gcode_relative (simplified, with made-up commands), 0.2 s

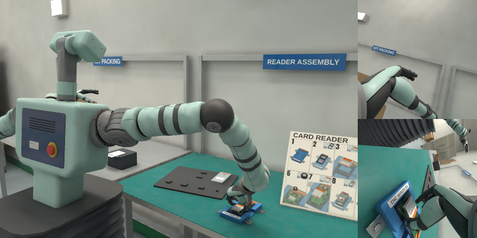R 360 -504 36, 46 -5 -88, 15 99 3, 27, tips 12 12 104, 13 66 105, 5 36 60. L 442 309 375, 62 -76 -23, -76 -49 -44, 81, tips 13 10 103, 18 -89 104, 3 -89 105. Base. Camera -609 -870 566, 83 53 -20, 54 -84 -1

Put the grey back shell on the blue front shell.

T1 G91 G1 X6.7 Y4.4 Z12.1 A-0.2 B-0.2 C0.2 S46.8
T1 M100 (thumb) -0.6 -9.7 0.0
T1 M100 (index) -0.6 9.3 0.0
T1 M100 (middle) 0.0 0.2 1.6
